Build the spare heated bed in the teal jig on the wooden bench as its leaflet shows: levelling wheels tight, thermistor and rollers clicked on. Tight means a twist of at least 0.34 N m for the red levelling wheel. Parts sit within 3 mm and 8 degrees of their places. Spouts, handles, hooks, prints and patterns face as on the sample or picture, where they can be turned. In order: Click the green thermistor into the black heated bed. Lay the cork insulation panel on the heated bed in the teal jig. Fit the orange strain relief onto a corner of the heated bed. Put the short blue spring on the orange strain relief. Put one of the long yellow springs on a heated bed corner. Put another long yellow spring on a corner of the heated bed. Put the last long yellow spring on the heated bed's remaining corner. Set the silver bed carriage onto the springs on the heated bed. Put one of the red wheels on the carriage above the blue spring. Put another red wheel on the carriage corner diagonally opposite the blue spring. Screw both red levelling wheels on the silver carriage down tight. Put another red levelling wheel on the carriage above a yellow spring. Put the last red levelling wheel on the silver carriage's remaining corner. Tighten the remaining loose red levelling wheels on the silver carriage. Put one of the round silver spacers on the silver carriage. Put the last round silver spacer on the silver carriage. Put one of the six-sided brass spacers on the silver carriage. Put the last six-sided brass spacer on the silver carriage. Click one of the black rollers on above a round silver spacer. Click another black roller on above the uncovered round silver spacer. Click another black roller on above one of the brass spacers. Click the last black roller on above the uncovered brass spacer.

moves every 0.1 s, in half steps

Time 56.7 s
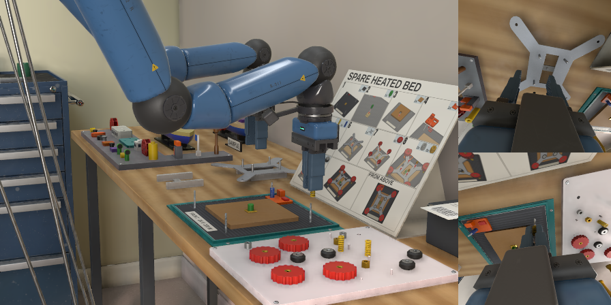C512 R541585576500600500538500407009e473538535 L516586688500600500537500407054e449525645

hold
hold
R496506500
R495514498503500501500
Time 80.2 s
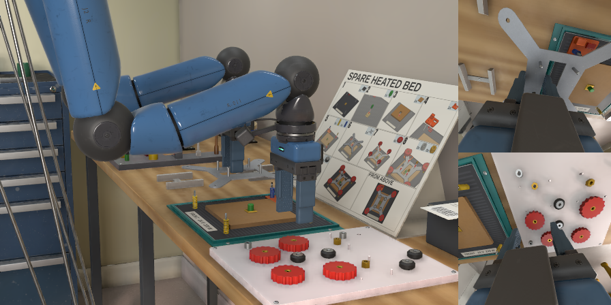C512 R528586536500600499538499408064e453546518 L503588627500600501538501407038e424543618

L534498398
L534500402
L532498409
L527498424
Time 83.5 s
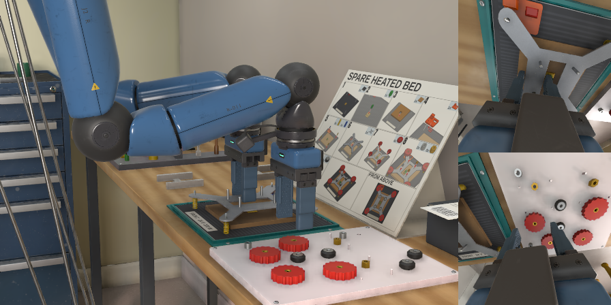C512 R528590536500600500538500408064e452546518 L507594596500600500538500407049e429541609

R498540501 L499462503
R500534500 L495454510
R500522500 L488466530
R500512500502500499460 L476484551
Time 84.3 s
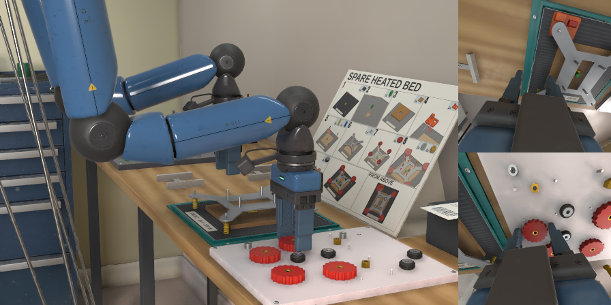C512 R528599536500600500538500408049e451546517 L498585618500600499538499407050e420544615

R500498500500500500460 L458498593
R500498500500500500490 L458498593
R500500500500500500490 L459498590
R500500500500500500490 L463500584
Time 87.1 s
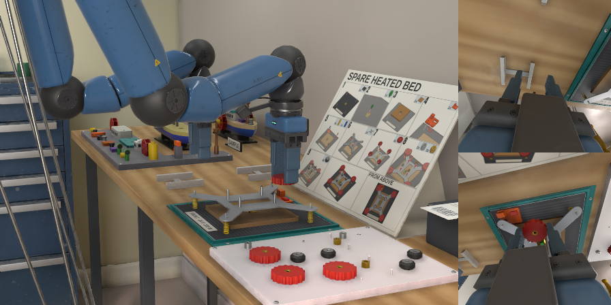C512 R529585600500600500538500407049e472535545 L482585652500600500538500407050e412545620

R501500587
R499498573
R499498556
R499504532
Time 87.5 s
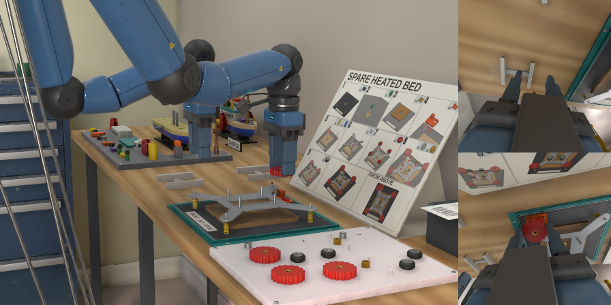C512 R529586617500600500538500407049e476528557 L482585652500600500538500407050e412545620

R499508515
R500506504
hold
hold
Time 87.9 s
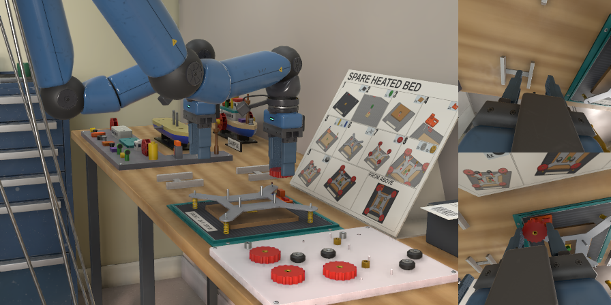C512 R529587619500600500538500407049e477527558 L482585652500600500538500407050e412545620

hold
R492504496
R482508492
R477510489499500498500
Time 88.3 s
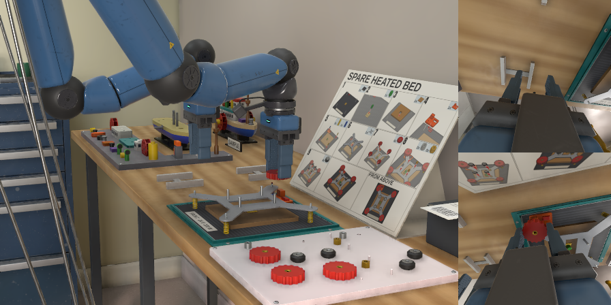C512 R526588618500600500538500408049e475528557 L482585652500600500538500407050e412545620

R477510489
R485512493
R495512498
R498514501
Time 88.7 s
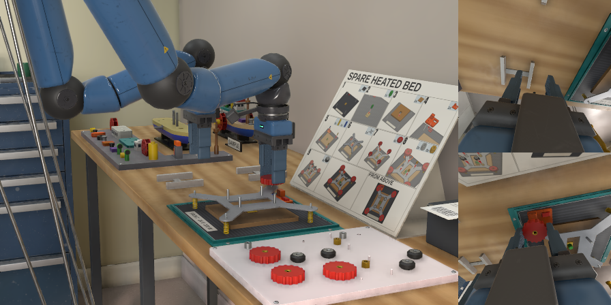C512 R523591617501600500538500407049e473531555 L482585652500600500538500407050e412545620

R500514500
hold
hold
R499502498500500500515
hold
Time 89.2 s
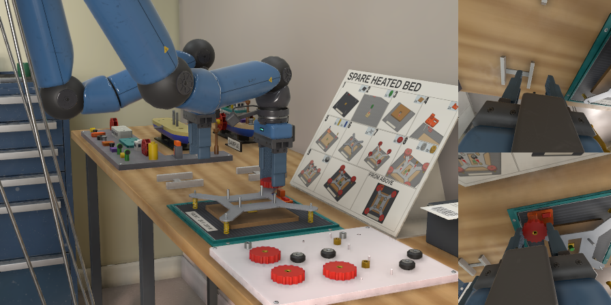C512 R523592617500600500538500407049e473530555 L482585652500600500538500407050e412545620

hold
hold
hold
hold
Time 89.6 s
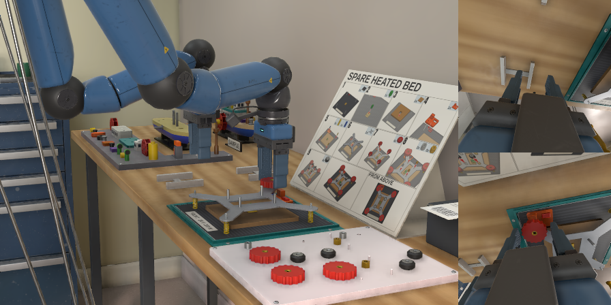C512 R523592617500600500538500407064e473531555 L482585652500600500538500407050e412545620

R500496500
R500486500
R499476498
R500472487
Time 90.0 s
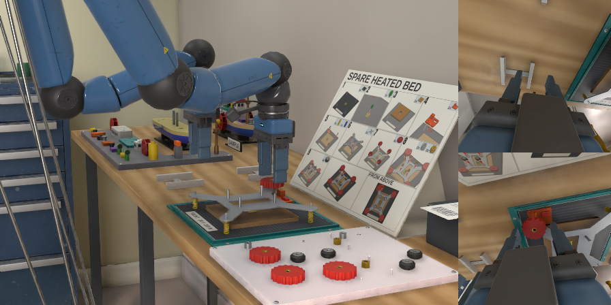C512 R523589616500600500538500408064e473531554 L482585652500600500538500407050e412545620

R498476471
R495486442
R492496415
R491500401
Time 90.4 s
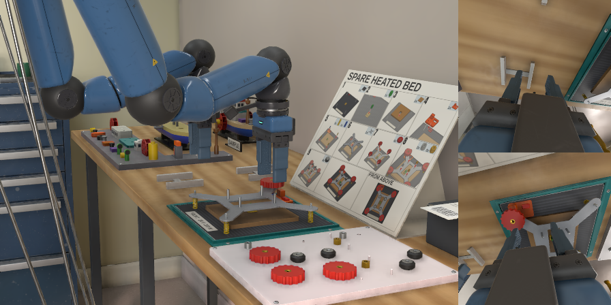C512 R522586602501600500538500408064e468536546 L482585652500600500538500407050e412545620

R490500393
R491502390
R492502392
R492500392
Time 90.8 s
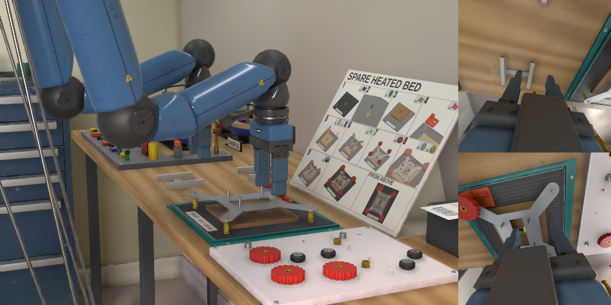C512 R520586577500600501538500407064e459543530 L482585652500600500538500407050e412545620

R489502391
R489502391
R491500390
R491500390
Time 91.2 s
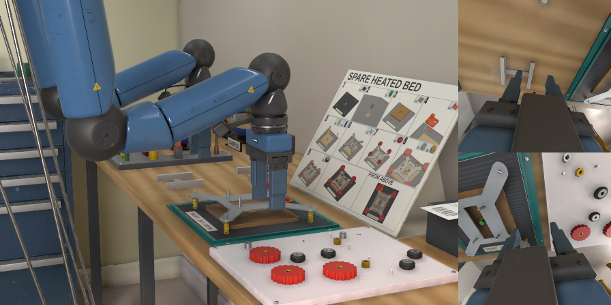C512 R518586553500600501538500408064e449546519 L482585652500600500538500407050e412545620

R492502392
R493502396
R493502402
R495502417
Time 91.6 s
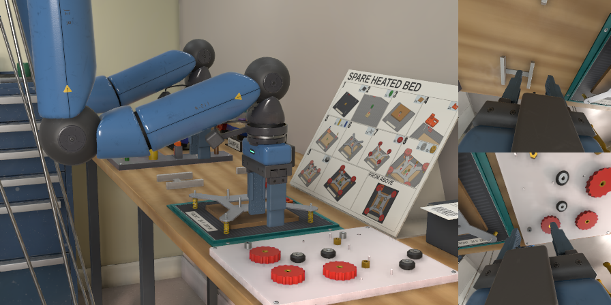C512 R516587531500600501538501407064e440546515 L482585652500600500538500407050e412545620

R495500436498500501500
R498500456
R498500473
R500500487
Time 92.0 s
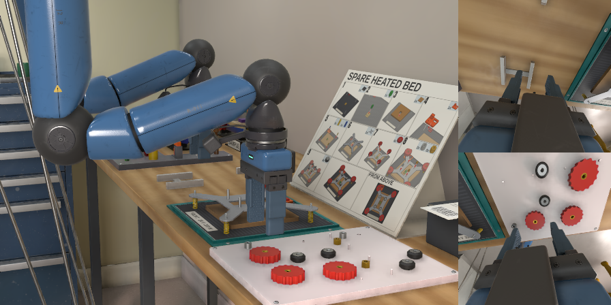C512 R515587522500600500538500408064e438546514 L482585652500600500538500407050e412545620

hold
hold
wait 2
R500512500
R500528500
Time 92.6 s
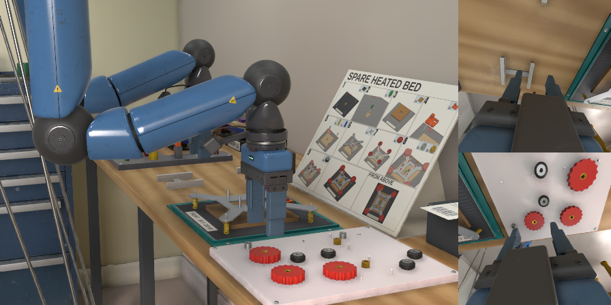C512 R515588522500600500538500408064e438546514 L482585652500600500538500407050e412545620

R500542500
R501548502
R501540502
R500524500
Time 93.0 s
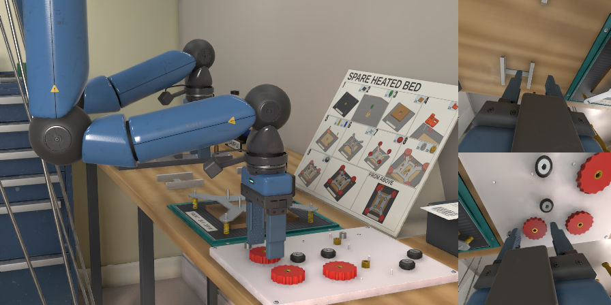C512 R515597522500600500538500408064e436546514 L482585652500600500538500407050e412545620

R500510500
hold
R500500500
R500500500500502500460
R500500500500502500460
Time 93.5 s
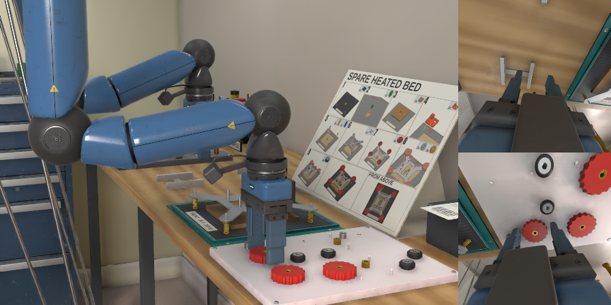C512 R515599522500600500537500407064e436546514 L482585652500600500538500407050e412545620

R500498500500500500460
R500498500500498500460
R500500500500500500460
R500500500500500500490
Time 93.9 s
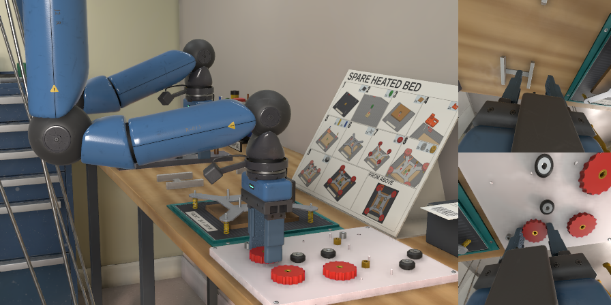C512 R515599522500600500538500407049e436546514 L482585652500600500538500407050e412545620

R500500500500500500490
R500500500500500500490
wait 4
R500486500 L508500493500502500514
R498472501 L519500482500504500500
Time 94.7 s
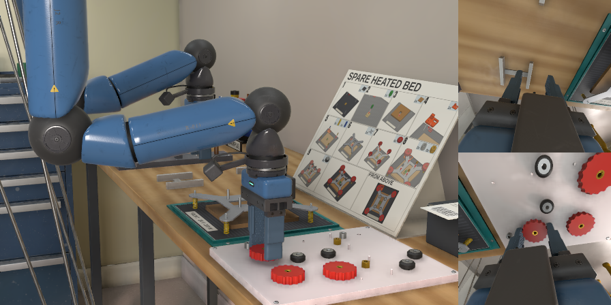C512 R515597522500600500538500407049e436546514 L484585650500600500537500407050e412545620

R498452505 L537500467500506500500
R497440514 L555500454500508500500
R491452538 L570500442502510499500
R483472564 L576500433500512500500
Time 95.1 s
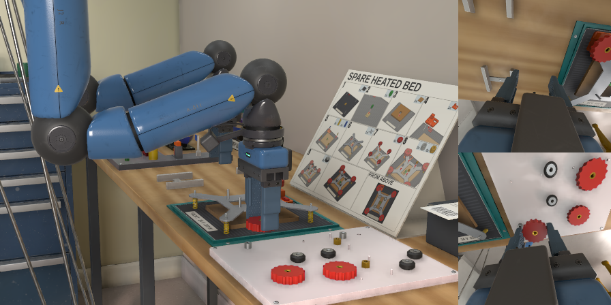C512 R514586528500600500538500407049e437546514 L497585639500600501530501405064e420544620

R476488586 L577500433500514500500
R471498600 L579500432499512498500
R472500602 L576500435499512498500
R474500595 L569500440500512500500
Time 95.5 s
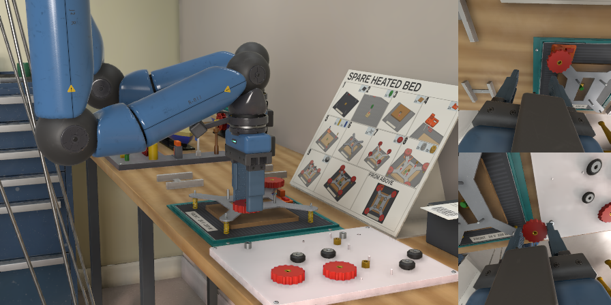C512 R508585550500600499538499407049e439546514 L514585625500600501521501402064e434540618

R476502579 L557500451500508500500
R483502562 L544500462499506498500
R489506538 L529498474499504498500
R494510517 L516498486
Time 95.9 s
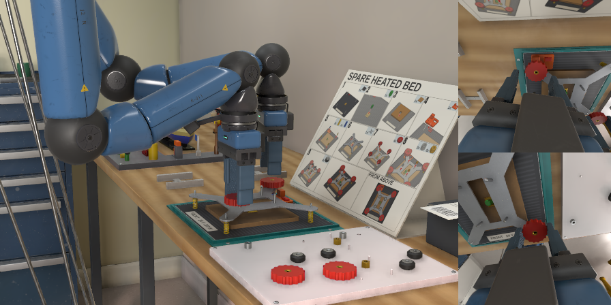C512 R505586561500600500538500407049e442546516 L522585617500600501517501401064e443535615

R498506507 L508498493499502498500
hold
R500500500
hold
R497500499 L501502502
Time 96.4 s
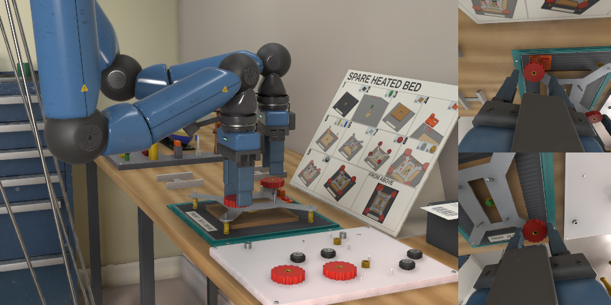C512 R505587562500600500538500407049e442546516 L523585617501600501516500401064e443535615

R492504495 L499508503
R482508492 L499514503499500503500
R478510491 L498522501
R478512491 L500526500
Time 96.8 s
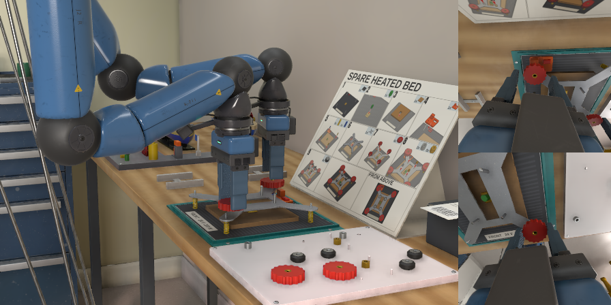C512 R501589560500600500538500407049e439546514 L523588617499600500516500401064e444535615

R485514493 L498524501
R492514496 L498514501499498498460
R497514499 L500506500499498498460
R500512500 L500502500500500500460
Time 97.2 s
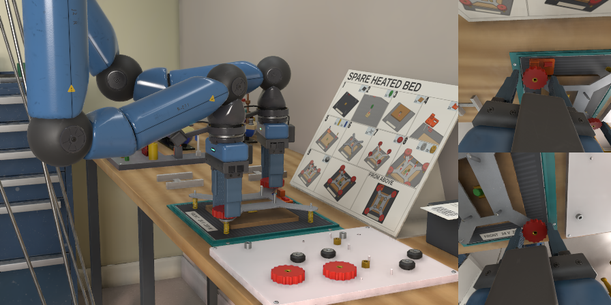C512 R499592559500600500538500407049e437546512 L523592617500600500517500401064e443535615

R500506500
hold
L502498499500500500460
L503498501500500500490
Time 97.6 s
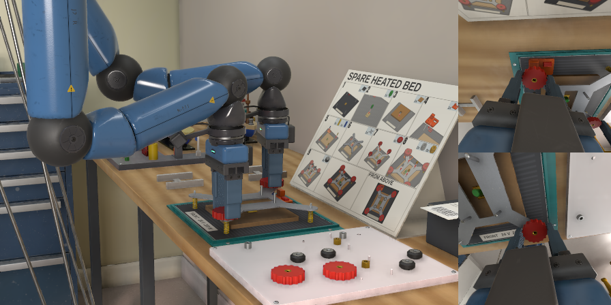C512 R499592560500600500538500407049e437546512 L523592617500600500517500401050e443535615

L501498502500500500490
L500498500500500500490
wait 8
R499504498500542500500 L501496502500542500500
R499504498500586500500 L501496502500586500500
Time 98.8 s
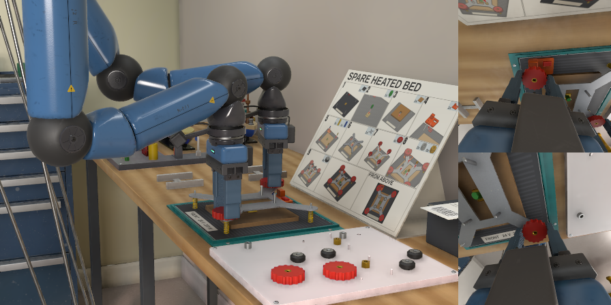C512 R499592560500600500525500403049e436546512 L523592617500600500504500400050e443535615

R499504498500600500500 L501498502500600500500
R499504498500600500500 L500498500500600500500
R500504500500600500500 L500498500500600500500
R500502500500602500500 L500498500500602500500
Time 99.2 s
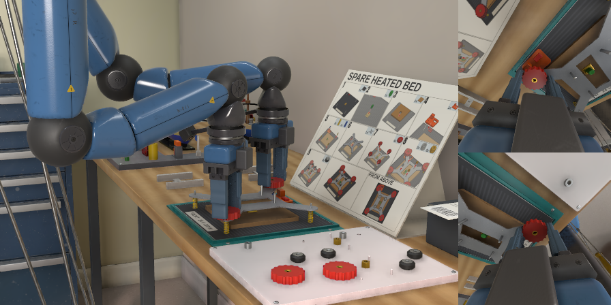C512 R499592560500600500452500412049e436546512 L523592617500600500433500426050e443535615

R500502500500602500500 L500498500500600500500
R500502500500602500500 L500498500500600500500
R500502500500600500500 L500498500500602500500
R500502500500600500500 L500498500500602500500
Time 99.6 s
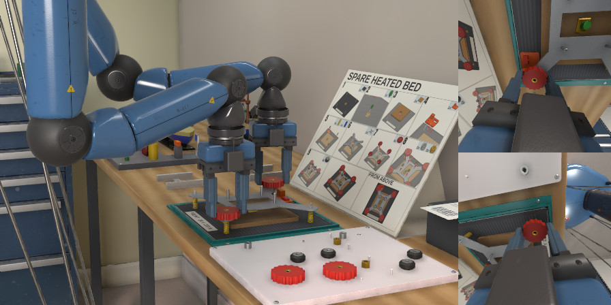C512 R499592559500600500405500470049e436546512 L523592617500600500400500494050e443535615

R500502500500602500500 L500498500500600500500
R500502500500602500500 L500498500500600500500
R500502500500602500500 L500498500500602500500
R500502500500594500512 L500498500502602499500
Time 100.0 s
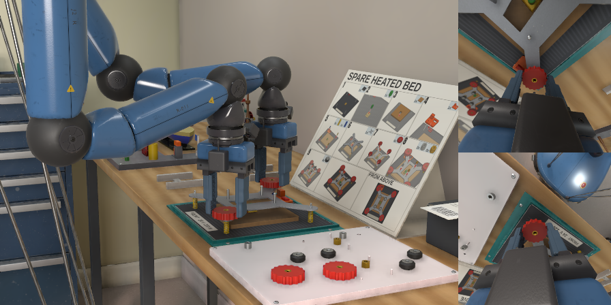C512 R499592560500600500411500545049e436546512 L523592617500600500424500565050e443535615

R500502500500558500500 L500498500502600499500
R502502499500522500500 L500498500500592500511
L500498500501558502500
hold
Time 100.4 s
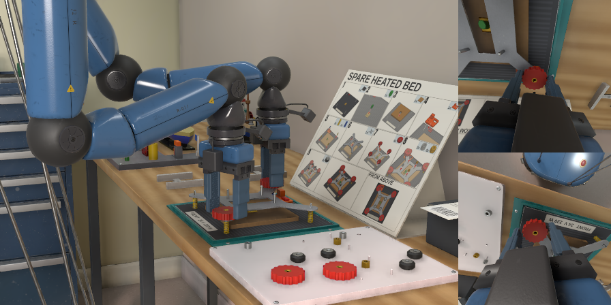C512 R499592559500600500426500567061e436546512 L523592617500600500477500597050e443535615

hold
hold
L498500501500500500500
hold
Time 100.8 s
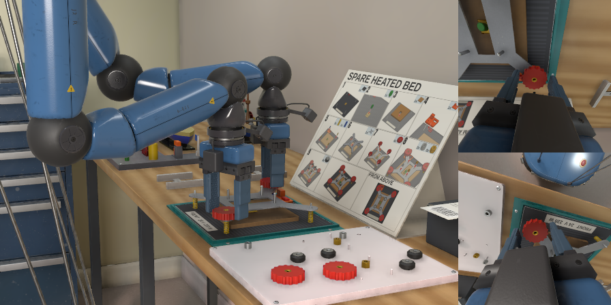C512 R499593559500600500426500567061e436546512 L523592617500600500478500598061e443535615

L500500500
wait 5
L498500501
hold
hold
hold
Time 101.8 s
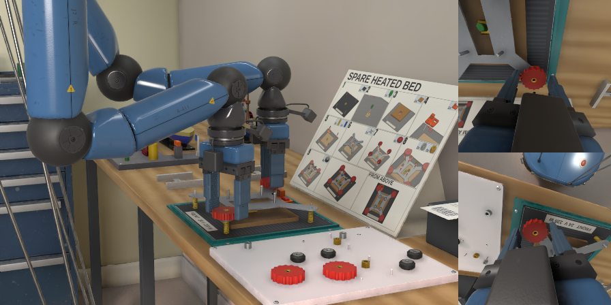C512 R499593559500600500426500567061e436546512 L523592617500600500478500598061e443535615

R498500501500456500500 L500500500500458500500
R498500501500412500500 L500500500500414500500
R500498500500398500500 L500500500500398500500
R500498500500398500500 L499500498500398500500
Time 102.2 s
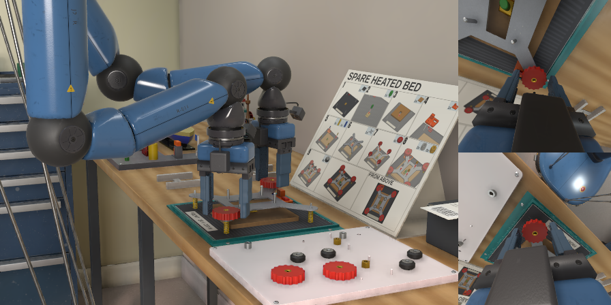C512 R499592560500600500402500520061e436546512 L523592617500600500433500574061e443535615

R500500500500398500500 L499498498502398499500
R500500500500398500500 L500498500502398499500
R499498498500398500500 L500500500500398500500
R500498500500398500500 L500500500500398500500
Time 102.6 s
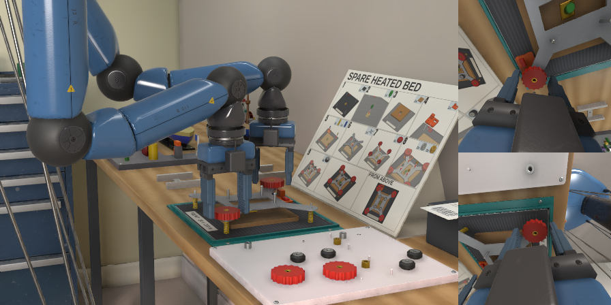C512 R499592559500600500417500445061e436546512 L523592617500600500400500505061e443535615

R500500500500398500500 L500500500500398500500
R500500500500398500500 L498500501500396500500
R500500500500398500500 L498498501499398498500
R500500500500398500500 L500498500499398498500
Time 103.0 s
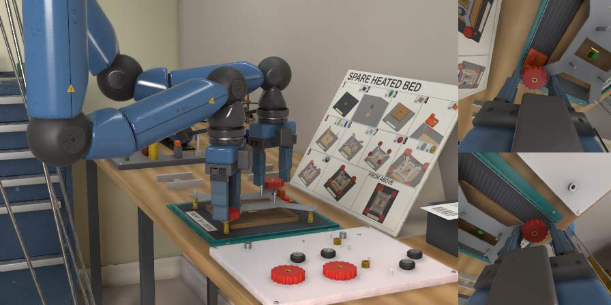C512 R499592559500600500480500402061e436546512 L523592617500600500426500432061e443535615

R500498500500398500500 L500500500500398500500
R500498500500398500500 L500500500500398500500
R500500500500398500500 L500500500500398500500
R500500500500398500500 L500500500500398500500
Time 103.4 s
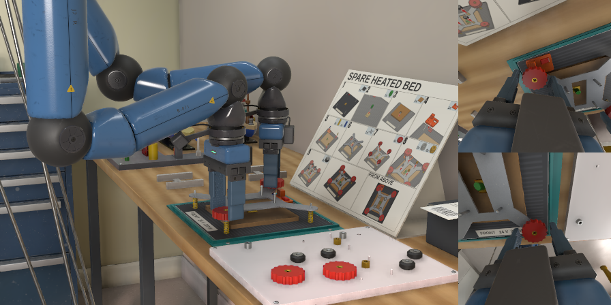C512 R499592560500600500555500417061e436546512 L523592617500600500496500400061e443535615

R500500500500398500500 L500500500500398500500
R500498500499398498500 L499498498500398500500
R498498501499398498500 L499498498499398498500
R498500501500398500500 L500500500499398498500
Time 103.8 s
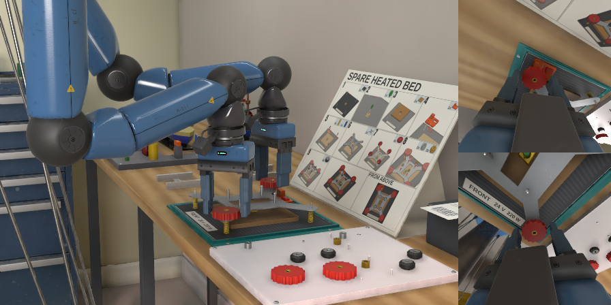C512 R499592560501600500598500480061e436546512 L523592617500600500568500426061e443535615

R500500500500398500500 L500500500500398500500
R500498500500398500500 L500500500500398500500
R500498500500398500500 L500500500500398500500
R500500500500398500500 L500500500500398500500
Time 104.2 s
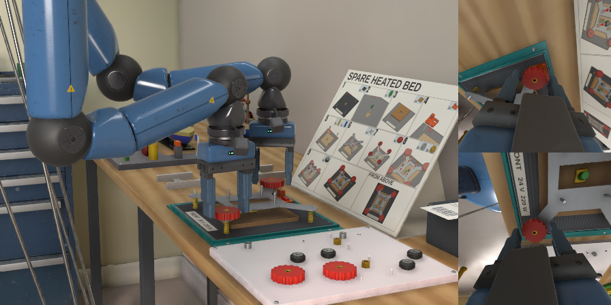C512 R499592560500600500583500555061e436546512 L523593617500600500600500496061e443535615

R499500498500398500500 L500498500499398498500
R499500498500398500500 L500498500499398498500
R500500500500398500500 L498500501500398500500
R500498500500398500500 L500500500500398500500
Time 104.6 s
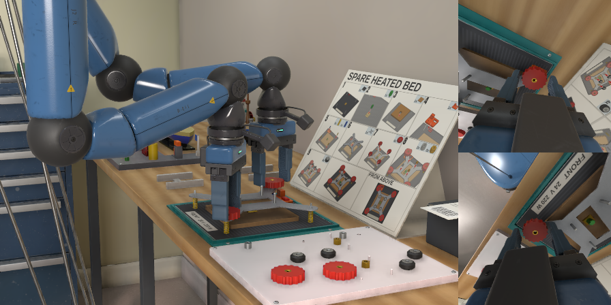C512 R499592559500600500520500598061e437546512 L523592617500600500573500568061e443535615

R500498500500398500500 L500500500500398500500
R500500500500404500500 L500498500500404500500
R500500500500440500500 L500498500500442500500
L500500500500480500500
